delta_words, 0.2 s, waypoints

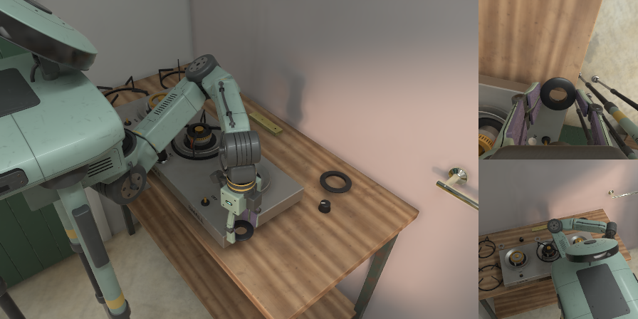R 11 738 607, 1 100 0, -63 0 -78, 62. Base. Camera 840, 1 65 76, 100 -1 0

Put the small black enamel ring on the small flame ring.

R right 2 up 20 away 38 ccw 9 close 11 B500500500
